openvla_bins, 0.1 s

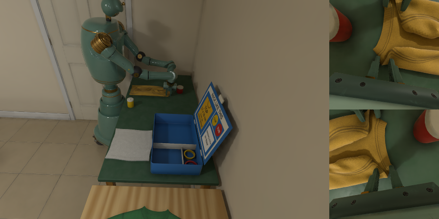R 34 -137 1572, -13 66 74, 99 11 8, 26. L 32 -214 1677, -13 90 40, -99 -12 -5, 23. Base. Camera 1597, 5 -80 -59

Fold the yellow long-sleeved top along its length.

127 128 128 128 128 128 53 127 128 128 128 128 128 45 128 128 128
